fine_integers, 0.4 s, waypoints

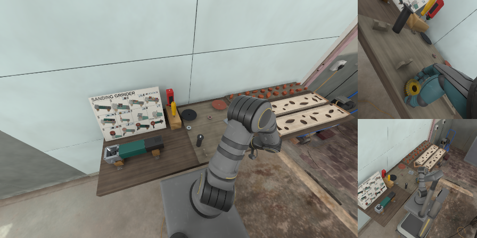R 250 -279 21, 0 0 -100, 96 28 0, 41, tips 13 11 105, 18 64 106, 3 65 105. Base. Camera 14 137 675, 63 -17 -76, -27 -96 0
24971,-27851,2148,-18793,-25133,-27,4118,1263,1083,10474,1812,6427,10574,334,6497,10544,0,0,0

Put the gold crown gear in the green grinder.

24955,-27857,2121,-18787,-25125,-11,2367,1391,3064,10166,1769,5220,10344,323,5775,10426,-7,5,3
